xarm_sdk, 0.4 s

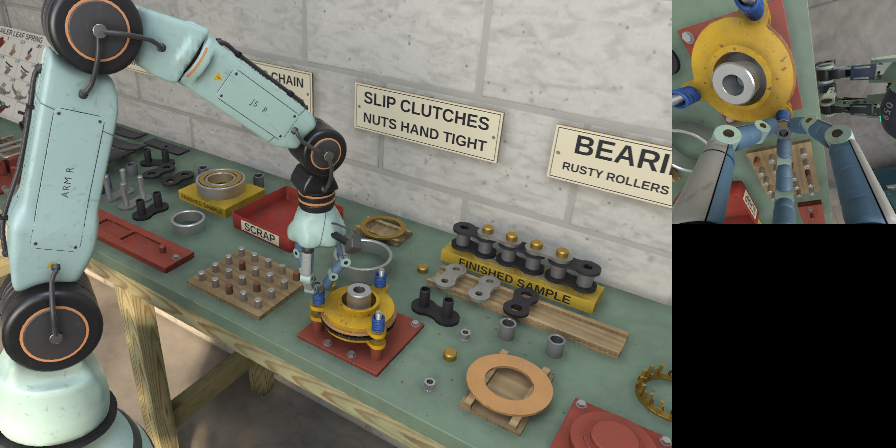R 336 -162 110, -1 0 -100, -72 69 1, 15, tips 0 -16 147, 14 7 146, -13 7 146. Base. Camera -337 -685 707, 71 51 -49, 59 -81 0
arm.set_servo_cartesian([335.9, -161.6, 110.4, 179.6, -0.2, -133.7])
arm.set_gripper_position(89)
arm.move_thumb(0.0, -16.1, 146.8)
arm.move_index(14.0, 6.7, 146.0)
arm.move_middle(-12.6, 7.5, 146.1)
base.move(0.0, 0.0, 0.0)

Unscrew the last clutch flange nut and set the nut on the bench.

arm.set_servo_cartesian([335.6, -162.0, 110.4, 180.0, -0.1, -177.3])
arm.set_gripper_position(168)
arm.move_thumb(0.0, -22.0, 146.7)
arm.move_index(19.0, 10.2, 145.9)
arm.move_middle(-19.1, 10.8, 146.0)
base.move(0.0, -0.1, 0.0)
